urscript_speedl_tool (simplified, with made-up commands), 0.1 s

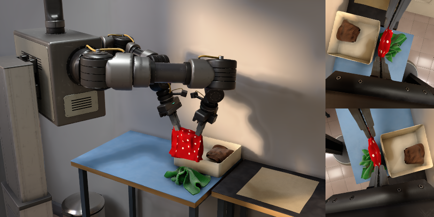R 144 626 1544, -23 93 28, 59 -10 80, 2. L 58 627 1602, 36 93 -11, -52 10 -85, 2. Base. Camera 1640, 0 32 95, 100 1 0

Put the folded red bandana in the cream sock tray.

right: speedl(in_tool([-0.030, 0.044, 0.082, 0.00, 0.00, 0.00]), a=5)
right: rq_move(248)
left: speedl(in_tool([-0.029, -0.045, 0.082, 0.00, 0.00, 0.00]), a=5)
left: rq_move(248)
set_base([0.000, 0.000, 0.00])
